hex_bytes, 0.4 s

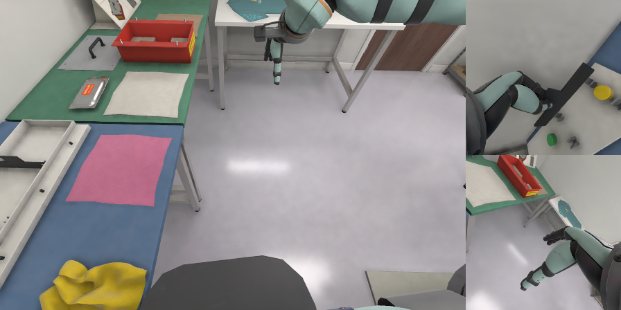R 99 284 457, 0 100 0, -10 0 99, 81, tips 13 -10 103, 18 89 104, 3 89 105. L -841 474 -202, -1 97 -26, 100 0 -2, 0, tips 12 -33 104, 18 -44 106, 3 -45 105. Base. Camera 578, 1 82 57, 100 -1 0

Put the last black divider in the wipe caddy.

800800800800800800000800800800800800800800800800A46A675B98917F8A48FFF800800800800800800800800800800800800
